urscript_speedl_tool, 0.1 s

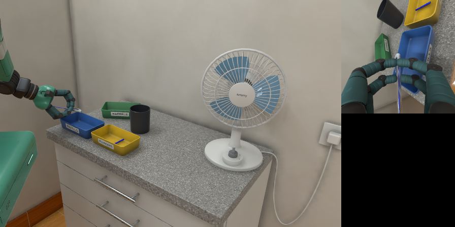R -375 480 1076, 74 56 37, -19 71 -68, 0, tips 18 -8 130, 18 5 130, -18 11 130, -18 -10 131. Camera 573, 2 41 91, 100 -4 0

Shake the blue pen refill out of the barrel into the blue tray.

speedl(in_tool([-0.037, 0.036, 0.014, -0.27, -0.39, 0.28]), a=5)
rq_move(255)
set_thumb([0.000, 0.000, 0.000])
set_index([0.000, 0.000, 0.000])
set_middle([0.000, 0.000, 0.000])
set_ring([0.000, 0.000, 0.000])
